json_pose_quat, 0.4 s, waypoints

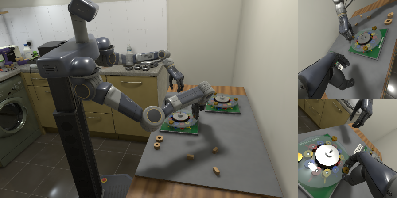R 587 -21 75, 0 -1 -100, 3 100 -1, 18, tips 15 31 124, 24 64 125, 6 64 125, -10 40 63, -21 39 57. L 504 223 136, 0 0 -100, -64 77 0, 44, tips 16 -17 124, 23 -76 125, 6 -76 125, -9 -40 66, -21 -39 59. Base. Camera 346 -1016 707, -1 89 -45, 100 -2 -6
{"right": {"position": [0.587, -0.021, 0.075], "rotation": [0.002, 0.017, 1.000, -0.005], "gripper": 0.018, "thumb": [0.015, 0.031, 0.124], "index": [0.024, 0.064, 0.125], "middle": [0.006, 0.064, 0.125], "ring": [-0.010, 0.040, 0.063], "little": [-0.021, 0.039, 0.057]}, "left": {"position": [0.504, 0.223, 0.136], "rotation": [0.002, 0.342, -0.940, -0.001], "gripper": 0.044, "thumb": [0.016, -0.017, 0.124], "index": [0.023, -0.076, 0.125], "middle": [0.006, -0.076, 0.125], "ring": [-0.009, -0.040, 0.066], "little": [-0.021, -0.039, 0.059]}, "base": [0.000, 0.000, 0.000]}

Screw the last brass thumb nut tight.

{"right": {"position": [0.586, -0.020, 0.075], "rotation": [0.001, 0.394, 0.919, -0.001], "gripper": 0.003, "thumb": [0.017, 0.052, 0.117], "index": [0.022, 0.054, 0.122], "middle": [0.006, 0.053, 0.121], "ring": [-0.010, 0.040, 0.059], "little": [-0.020, 0.040, 0.054]}, "left": {"thumb": [0.015, -0.017, 0.124], "ring": [-0.009, -0.041, 0.066]}}
